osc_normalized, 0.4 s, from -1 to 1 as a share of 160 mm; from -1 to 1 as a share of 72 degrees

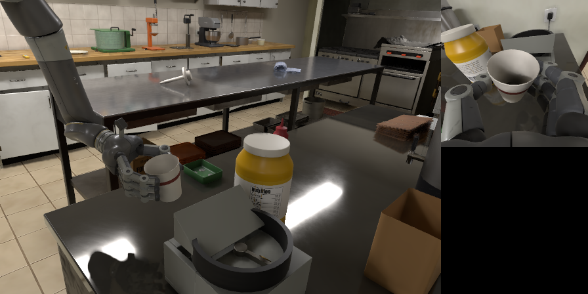R 274 519 169, 96 9 -27, 2 -97 -24, 67, tips 0 -49 176, 30 41 178, 0 41 178, -30 39 178. Camera 765 5 557, -49 78 -39, 83 55 5

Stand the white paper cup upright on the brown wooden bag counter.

[-0.415, -0.007, -0.368, -0.136, 0.025, 0.050, 0.31, 0.000, 0.000, 0.000, 0.000, 0.000, 0.000, 0.000, 0.000, 0.000, 0.000, 0.000, 0.000]
